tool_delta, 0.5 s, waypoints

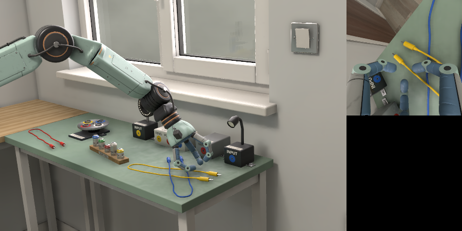R 52 572 1451, 51 81 -29, -70 59 40, 37, tips 0 -26 133, 23 14 133, -23 14 132. Base. Camera 601, -2 27 96, 100 6 0

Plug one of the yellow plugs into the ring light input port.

R500494515499500501488t500505500i494496500m506496500
